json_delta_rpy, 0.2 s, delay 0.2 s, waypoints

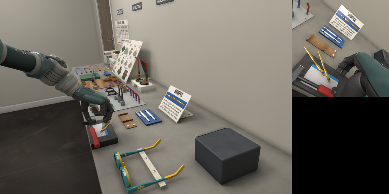R 462 -256 75, -1 1 -100, 100 -4 -1, 33, tips 15 23 124, 24 71 125, 6 71 125, -10 40 66, -22 39 60. Base. Camera 405 -908 382, 33 88 -35, 92 -37 -7

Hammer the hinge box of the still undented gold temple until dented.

{"arm": {"position": {"x": 14.9, "y": 10.2, "z": -5.0}, "rotation": {"roll": -0.8, "pitch": -4.8, "yaw": -0.3}, "grip": 0.35, "thumb": {"thumb_x": 0.2, "thumb_y": 0.6, "thumb_z": 0.1}, "index": {"index_x": 0.0, "index_y": 0.3, "index_z": 0.0}, "middle": {"middle_x": 0.0, "middle_y": 0.2, "middle_z": 0.0}, "ring": {"ring_x": 0.0, "ring_y": 0.1, "ring_z": -0.4}, "little": {"little_x": 0.2, "little_y": -0.1, "little_z": 0.0}}, "base": {"forward": -0.1, "left": 0.0, "turn_left": 0.0}}
